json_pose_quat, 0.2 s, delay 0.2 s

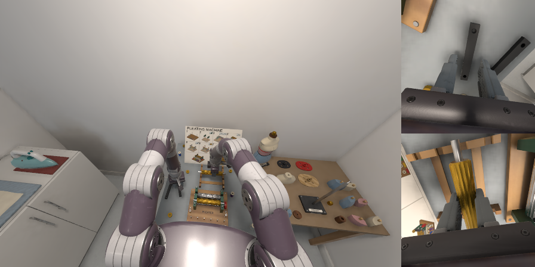R 501 -34 101, 2 0 -100, -100 -1 -2, 26. L 415 195 53, 0 0 -100, -34 94 0, 36. Base. Camera 27 9 920, 72 7 -69, 10 -100 0
{"right": {"position": [0.501, -0.034, 0.101], "rotation": [0.006, -0.710, 0.704, -0.009], "gripper": 0.026}, "left": {"position": [0.415, 0.195, 0.053], "rotation": [0.002, 0.173, -0.985, 0.001], "gripper": 0.036}, "base": [0.000, 0.000, 0.000]}

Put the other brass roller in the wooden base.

{"right": {"position": [0.397, -0.026, 0.133], "rotation": [0.001, -0.708, 0.706, -0.005], "gripper": 0.013}, "left": {"rotation": [0.001, 0.173, -0.985, 0.001]}}
